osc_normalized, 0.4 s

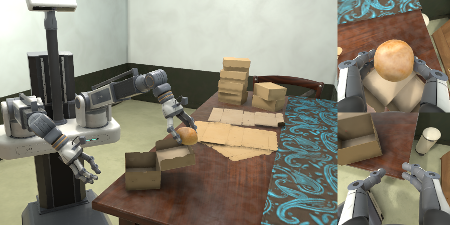R 640 24 85, 38 60 -70, 84 -54 0, 35, tips 0 -27 145, 12 26 147, -12 26 146. L 694 361 201, 53 28 -80, 43 -90 -3, 71, tips 0 45 145, 12 -43 147, -12 -44 147. Camera 1625 -199 652, -84 44 -32, 45 89 3

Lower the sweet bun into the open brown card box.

[0.000, 0.000, 0.000, 0.000, 0.000, 0.000, 0.43, 0.000, 0.000, 0.000, 0.000, 0.000, 0.000, 0.000, 0.000, 0.000, -0.279, -0.519, -0.058, -0.021, 0.044, 0.441, -0.09, 0.000, 0.000, 0.000, 0.000, 0.000, 0.000, 0.000, 0.000, 0.000]
